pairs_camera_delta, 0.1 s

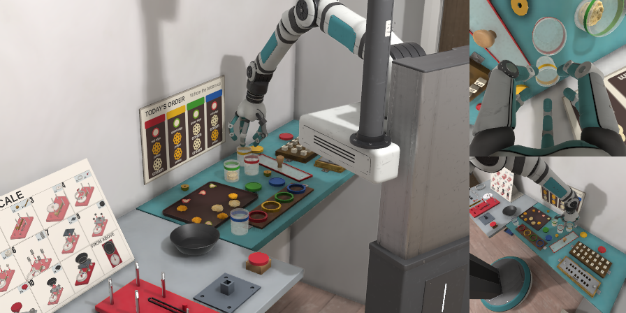R 41 -64 2342, -17 85 50, -81 -41 43, 61, tips 0 -38 146, 36 -12 147, 23 31 147, -22 31 147, -37 -12 147. Base. Camera 971, -1 -92 -40

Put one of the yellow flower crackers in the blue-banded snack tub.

position x=-1 y=+4 z=-9 grip=-4 thumb thumb_x=+0 thumb_y=+3 thumb_z=+0 index index_x=-3 index_y=+1 index_z=+0 middle middle_x=-3 middle_y=-4 middle_z=+0 ring ring_x=+3 ring_y=-3 ring_z=+0 little little_x=+3 little_y=+1 little_z=+0
